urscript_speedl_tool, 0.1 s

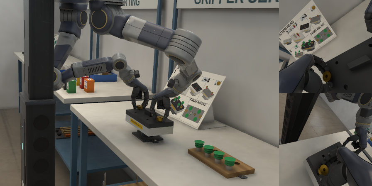R 110 392 1372, 0 100 0, -82 -1 57, 27, tips 15 26 125, 24 67 126, 6 68 125, -10 41 66, -21 39 59. L 21 393 1548, -1 100 0, -82 -1 -58, 28, tips 15 -26 124, 24 -69 125, 7 -68 125, -10 -40 66, -22 -39 60. Base. Camera 514, 1 21 98, 100 -6 0

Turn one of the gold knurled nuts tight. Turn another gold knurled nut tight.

speedl(in_tool([0.000, 0.000, 0.000, -0.02, -0.01, -0.89]), a=5) # right
rq_move(198) # right
set_thumb([0.000, 0.000, 0.000]) # right
set_index([0.000, -0.014, 0.000]) # right
set_middle([0.000, -0.013, 0.000]) # right
set_ring([0.000, 0.000, 0.000]) # right
set_little([0.000, 0.000, 0.000]) # right
speedl(in_tool([0.001, -0.005, -0.011, 0.01, -0.01, -0.84]), a=5) # left
rq_move(229) # left
set_thumb([0.000, 0.000, 0.000]) # left
set_index([0.000, 0.009, 0.000]) # left
set_middle([0.000, 0.013, 0.000]) # left
set_ring([0.000, 0.000, 0.000]) # left
set_little([0.000, 0.000, 0.000]) # left
set_base([0.000, 0.000, 0.00])
